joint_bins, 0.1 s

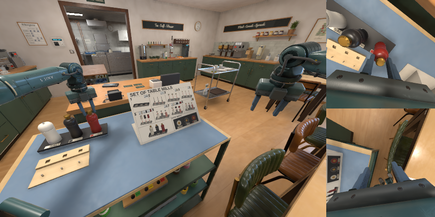R joints 114 41 -102 71 -82 93 50, 578 -303 1079, 16 -6 -98, -37 -93 0, 62. L joints 116 61 -116 65 -77 92 59, 505 500 1007, 1 -1 -100, 84 -54 1, 34. Torso joints 359. Base. Camera 117 19 1311, 84 18 -51, 21 -98 0

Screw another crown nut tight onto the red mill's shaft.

128 128 128 128 128 128 128 145 134 126 117 128 134 125 168 78 127 128 128 128
